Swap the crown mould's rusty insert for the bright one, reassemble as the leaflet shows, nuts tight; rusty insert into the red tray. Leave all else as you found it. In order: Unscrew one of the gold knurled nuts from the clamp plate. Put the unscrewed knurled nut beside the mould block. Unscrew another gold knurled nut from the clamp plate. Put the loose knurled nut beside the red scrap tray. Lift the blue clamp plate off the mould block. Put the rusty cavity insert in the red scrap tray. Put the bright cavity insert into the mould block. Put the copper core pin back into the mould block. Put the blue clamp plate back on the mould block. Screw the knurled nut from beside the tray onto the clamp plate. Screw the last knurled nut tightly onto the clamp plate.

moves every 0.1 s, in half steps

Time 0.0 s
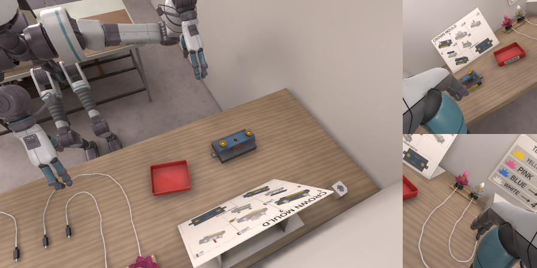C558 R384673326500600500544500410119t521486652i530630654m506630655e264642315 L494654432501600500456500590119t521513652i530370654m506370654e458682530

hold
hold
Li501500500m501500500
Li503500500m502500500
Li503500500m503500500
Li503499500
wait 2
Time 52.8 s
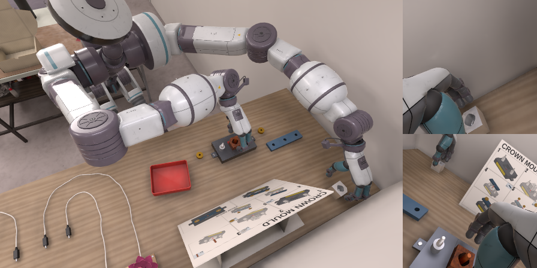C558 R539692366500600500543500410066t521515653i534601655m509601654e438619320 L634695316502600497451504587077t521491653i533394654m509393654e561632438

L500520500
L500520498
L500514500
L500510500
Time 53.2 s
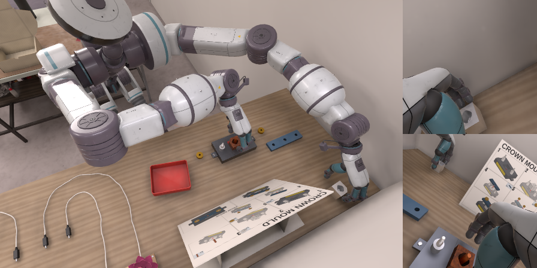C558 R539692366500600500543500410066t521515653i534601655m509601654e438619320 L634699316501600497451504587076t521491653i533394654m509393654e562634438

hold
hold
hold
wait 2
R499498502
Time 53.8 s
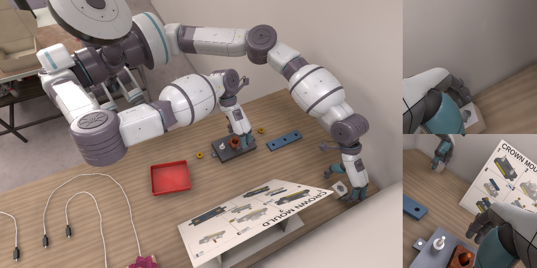C558 R539692366500600500543500410066t521515653i534601655m509601654e438619320 L634699316502600497451504587076t521491653i533394654m509393654e562634438

R497498503
R497498503
hold
hold
hold
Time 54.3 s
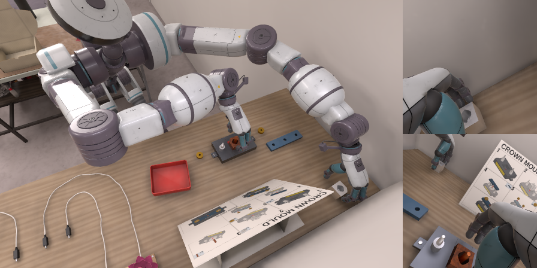C558 R539691366500600500543500410066t521515653i534601655m509601654e438619320 L634699316502600497451504587076t521491653i533394654m509393654e562634438

R501512498t500505500i500497500m500497500 Lt500497500i500504500m500503500
R501524498t500506500i500495500m500495500 Lt500495500i500505500m500505500
R501532498t500506500i500495500 L500500500i500505500m500505500
R502532500t500504500i500495500m500495500 Lt500495500i500505500m500505500
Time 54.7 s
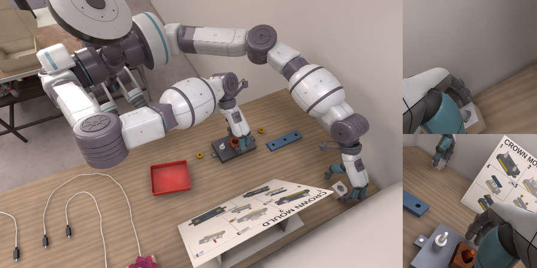C558 R539696366500600500543500410056t522520653i534596655m509597654e438622319 L634699316502600497451504587068t521486653i533398654m509398654e562634438

R500524500t500504500i500495500m500495500 Lt500496500i501500500m500505500
R500514500i500495500m500495500 Lt500496500i500499500m500499500
R500506500t500504500i500495500m500495500 Lt500496500m500498500
Rt500504500i500495500m500495500 Lt500496500
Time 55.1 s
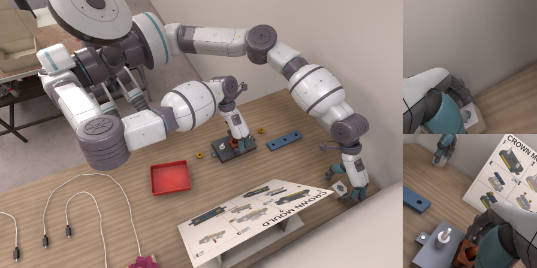C558 R539699366500600500543500410046t522524653i534590655m509590654e439624319 L634699316502600497451504587063t521481653i534398654m509398655e562634438

Rt500504500i500495500m500495500 Lt500496500
Rt500500499i500499500m501500500 Lt500496500
Rt501515497i499493499m500494498
Rt502531492i498486496m500487495 Lt500497500
Rt504542487i498480495m499481493 Lt500497500
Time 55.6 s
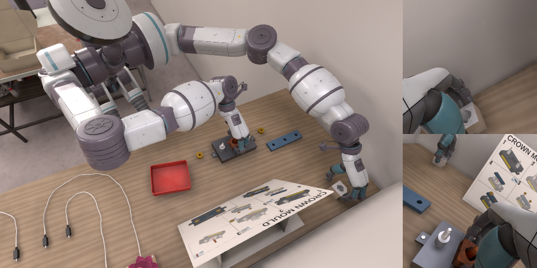C558 R539699366500600500543500410040t521528653i534588654m509588654e439624319 L634699316502600497451504587058t522476653i534398654m509398655e562634438

Rt504540487i498480494
Rt504541486i498479494m499480493 Lt500498500
Lt500498500
R500496498e498494500 Lt500498500
R500490498e496488501 Lt500498500
R500484500e496488501 Lt500498500
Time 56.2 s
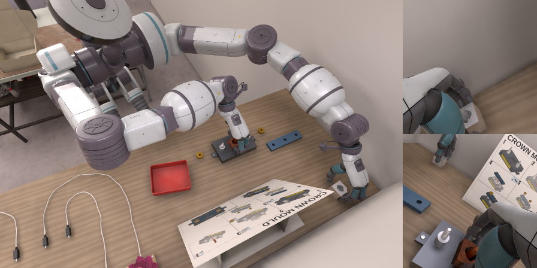C558 R539699366500600500543500410040t522528653i534587654m509588654e439623319 L634699316501600497451504587055t522474653i534398654m509398655e562634438

R500474500e496488501 Lt500498500
R500458500e495478503 Lt500498500
R498444499e488470501 Lt499498500
R488424493500498500500e474462494 Lt499498500
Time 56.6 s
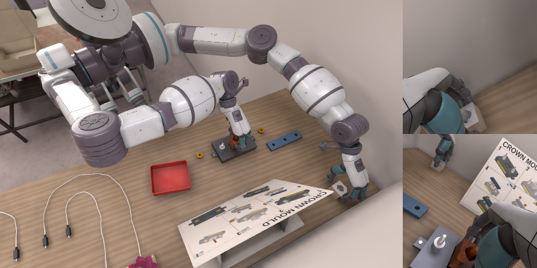C558 R539691366500600500543500410040t522528653i534587654m509588654e437619319 L634699316501600497451504587053t522471653i534398654m509398655e562634438

R471412484502494500500e454458482 Lt500498500
R436436464502486500500e422468457 L498494500t500498500
R404472445500478500500e389488433 L496488501t500498500
R387498435500474500500e368504423 L491478506t500498500
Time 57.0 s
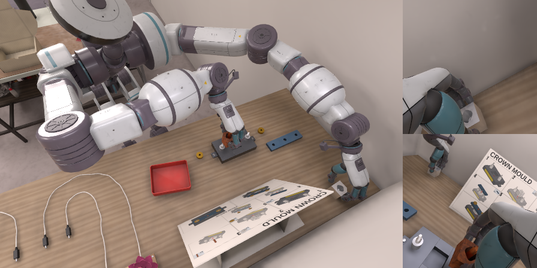C558 R527680359500600500551500414039t522528653i534587654m509588654e421613311 L634698317501600497451504587051t521469653i534398654m509398655e562634438

R385502433500474500500e359512428 L483468516500504500500t500498500
R385504435500476502500e352518435 L469460532500518500500t500498500
R388502437500476502500e346528443 L455458544500536500500t500498500
R388504439502474501500e339530455 L447474544500550500500t500498500
